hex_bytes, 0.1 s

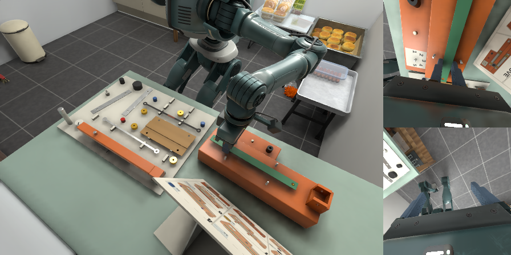R -372 293 911, 0 100 0, -64 0 77, 110. L 117 478 312, 0 100 1, -58 1 -81, 21. Base. Camera 561, 2 79 62, 100 -2 0

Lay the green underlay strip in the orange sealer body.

8008008008008008000007FE7FD81B800800800D79800800800
